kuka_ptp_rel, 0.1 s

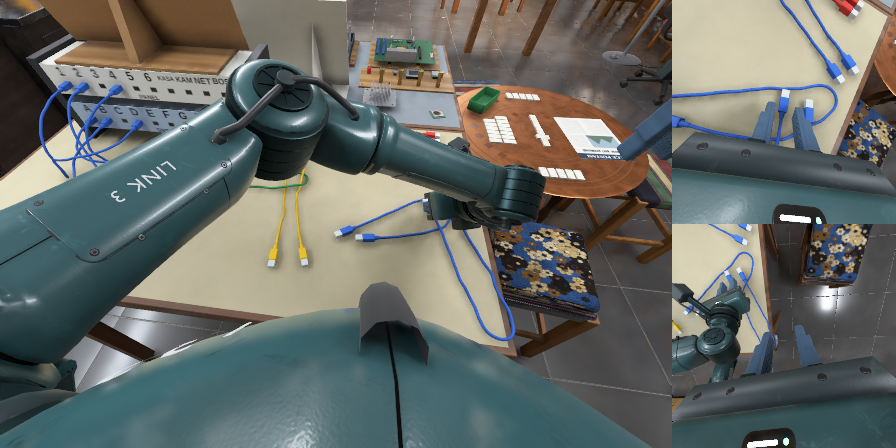R joints 115 67 -92 112 -78 98 -143, 418 -301 262, 17 3 -98, 17 -99 0, 31. L joints 90 -21 -115 65 -118 80 -67, 508 -133 37, 60 20 -78, 31 -95 0, 25. Torso joints 344. Base. Head 8 52. Camera 103 10 465, 61 9 -79, 14 -99 0

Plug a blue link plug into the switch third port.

R: PTP_REL {A1 0.96, A2 0.08, A3 -1.38, A4 0.21, A5 0.13, A6 -0.61, A7 -0.02}
L: PTP_REL {A1 -1.27, A2 0.17, A3 0.09, A4 -0.43, A5 -1.57, A6 -0.07, A7 0.08}
SET_torso({t1 1.7})
